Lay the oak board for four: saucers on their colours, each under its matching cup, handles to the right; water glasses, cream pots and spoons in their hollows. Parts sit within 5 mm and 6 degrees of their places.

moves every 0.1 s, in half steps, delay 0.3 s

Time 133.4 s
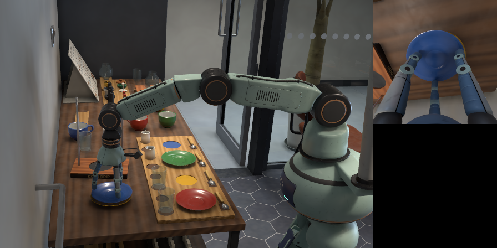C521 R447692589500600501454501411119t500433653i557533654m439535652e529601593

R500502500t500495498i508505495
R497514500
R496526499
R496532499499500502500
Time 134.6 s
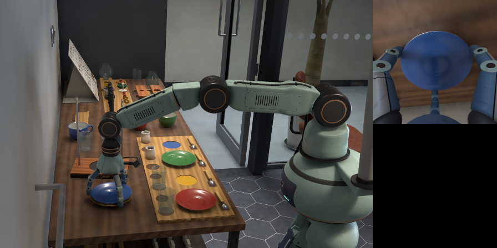C521 R446700589500600500454500411135t500427647i568539646m435538647e528608594

Rt500510501i484491503m514493502
Rt500510501i482490503m515492502
Rt500510502i481489504m517491503
Rt500511502i479488504m518491503
Rt500512502i478487504m520490503
Rt500513502i477486504m521489503
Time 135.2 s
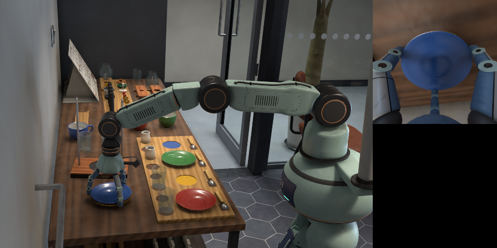C521 R446700589500600500454499411131t500429648i566538646m437536647e528608594

Rt500514502i475485504m523488503
hold
R500498503
R500472503
R503442505
R511414515500498500500
R524402528
R538412548
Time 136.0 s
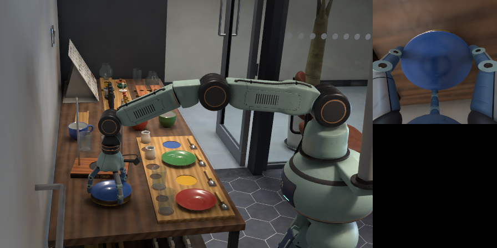C521 R446694589499600500454500411130t500429648i566538646m438536647e528602594

R552434565501498498500
R562462578
R565484584498498499500
R567498588498498499500
